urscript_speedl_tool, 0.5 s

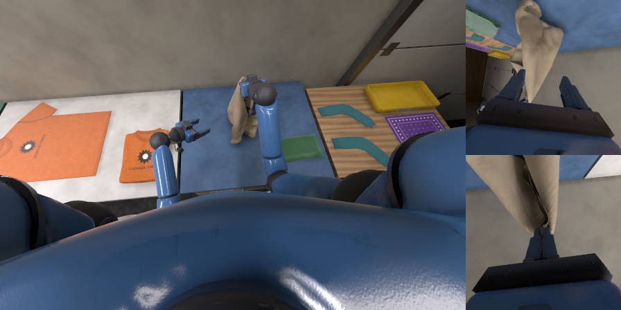R 56 519 567, -23 53 82, -96 0 -27, 7. L -151 649 427, 61 47 64, -72 0 69, 70. Base. Head -6 67. Camera 1724, 0 92 39, 100 0 0

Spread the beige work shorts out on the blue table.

speedl(in_tool([-0.003, -0.001, 0.000, 0.00, 0.00, 0.00]), a=5) # right
rq_move(234) # right
speedl(in_tool([-0.001, 0.000, 0.000, 0.00, 0.00, 0.01]), a=5) # left
rq_move(65) # left
set_base([0.000, 0.000, 0.000])
set_head([0.00, 0.00])
